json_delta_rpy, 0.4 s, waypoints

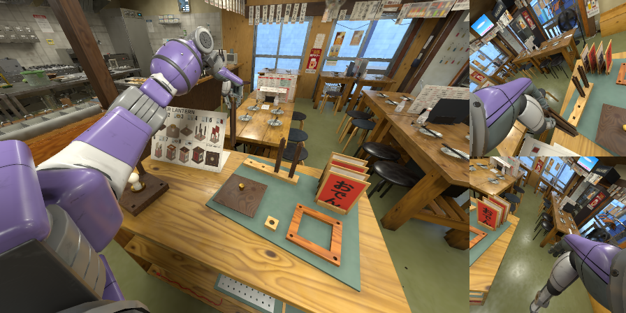R 421 -361 354, 0 0 -100, 100 0 0, 96, tips 15 -12 123, 21 106 124, 4 106 125, -13 107 122. L 591 452 346, 1 0 -100, -91 41 -1, 5, tips 15 -32 124, 16 -59 125, 6 -44 63, -10 -43 56. Base. Head 40 37. Camera 133 56 555, 61 51 -60, 65 -76 0

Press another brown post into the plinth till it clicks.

{"right": {"position": {"x": 0.2, "y": -0.8, "z": 0.8}, "rotation": {"roll": -0.1, "pitch": 0.1, "yaw": 0.0}}, "left": {"position": {"x": -21.9, "y": 26.0, "z": 6.0}, "rotation": {"roll": 0.0, "pitch": 0.4, "yaw": -6.1}, "grip": 0.00, "thumb": {"thumb_x": 4.5, "thumb_y": -29.0, "thumb_z": -12.0}, "index": {"index_x": 5.0, "index_y": 28.4, "index_z": -14.0}, "middle": {"middle_x": 0.0, "middle_y": -0.5, "middle_z": -0.6}, "ring": {"ring_x": 0.0, "ring_y": 0.7, "ring_z": 0.7}}, "base": {"forward": 0.0, "left": 0.1, "turn_left": 0.0}, "head": {"pan": 0.8, "tilt": -0.8}}
